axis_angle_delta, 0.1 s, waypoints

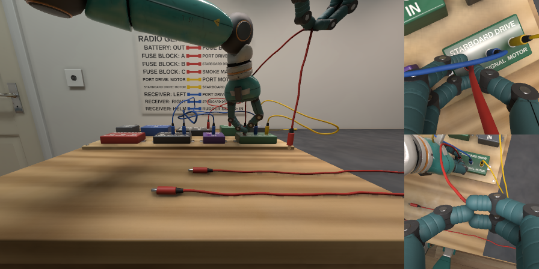R 484 -204 262, 40 13 -91, 27 -96 -2, 0, tips 0 -6 129, 12 3 130, -12 4 130. L 590 -131 56, 30 -25 -92, -48 -87 8, 0, tips 0 5 143, 12 -13 147, -12 1 143. Base. Head 0 13. Camera 190 0 124, 98 0 -22, 0 -100 0

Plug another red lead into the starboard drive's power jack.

right position: 0.1 -0.1 0.0; rotation: 0.41 0.91 0.04 0.1; thumb: 0.0 0.4 -0.3; index: 0.0 -0.2 -0.1; middle: 0.0 -0.3 -0.2
left position: -0.1 0.0 -0.5; rotation: 0.77 0.64 -0.02 0.5; thumb: 0.0 -2.1 -1.3; index: 0.0 2.4 -1.1; middle: 0.0 1.0 -0.6
base: 0.0 0.0 0.0
head: -0.4 -0.1
